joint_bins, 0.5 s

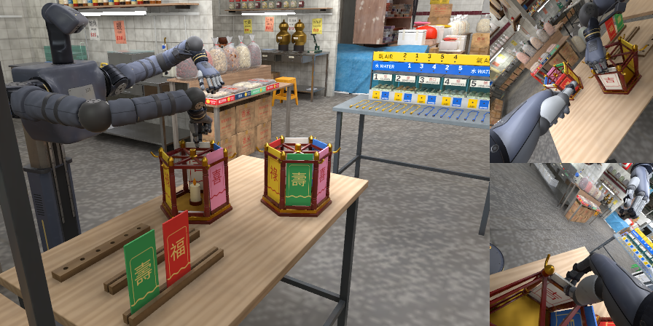R joints 87 9 -85 67 119 -69 -59, 528 98 220, -2 7 -100, -35 93 7, 0, tips 15 39 124, 24 53 125, 7 53 125, -10 43 56, -22 42 51. L joints 140 82 -118 116 103 -70 3, 455 333 351, 0 0 -100, -86 51 0, 0, tips 64 -96 80, 22 -63 93, 5 -64 98, -12 -60 93, -30 -54 80. Torso joints 730. Base. Camera 1205 -1152 652, -34 87 -34, 93 36 -1

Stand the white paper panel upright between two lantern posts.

128 128 128 128 128 128 128 15 127 111 134 130 137 131 129 138 131 128 128 128 128 128 128 128 128 128 128 128 128 128 0 128 128 128 128 128 128 128 128 128 128 128 128 128 128 128 128 128 128 128
